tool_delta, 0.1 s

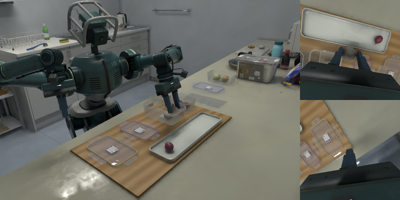R -327 397 793, 14 95 -27, -88 0 -47, 0. L 85 449 917, 24 95 -22, -67 -1 -75, 43. Base. Camera 569, -1 41 91, 100 4 0

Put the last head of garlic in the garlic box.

R500500500500500500500 L456474488500494500496 B500500500
